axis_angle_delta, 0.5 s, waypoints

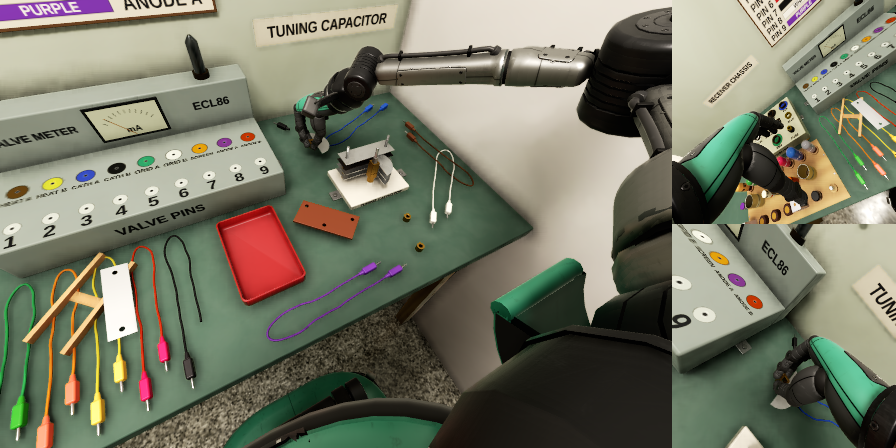R 609 -249 846, 3 0 -100, 94 34 3, 4, tips 16 36 124, 23 50 124, 6 60 126, -10 43 56, -22 42 51. L 321 378 1071, 0 0 -100, -100 0 0, 96, tips 15 12 123, 21 -106 124, 4 -106 125, -13 -107 122, -28 -104 102. Base. Head -28 47. Camera 135 -37 1260, 49 -32 -81, -46 -89 7

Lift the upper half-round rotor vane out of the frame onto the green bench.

right position: 0.1 0.0 -2.7; rotation: 0.01 -0.99 -0.16 0.4; gripper: 0.0; thumb: -0.1 1.1 -0.3; index: 0.0 -0.1 0.0; middle: 0.0 -0.8 -0.4; ring: 0.0 -0.1 0.0; little: 0.1 -0.1 0.0
left position: -0.1 0.0 0.0
base: 0.0 0.0 0.0
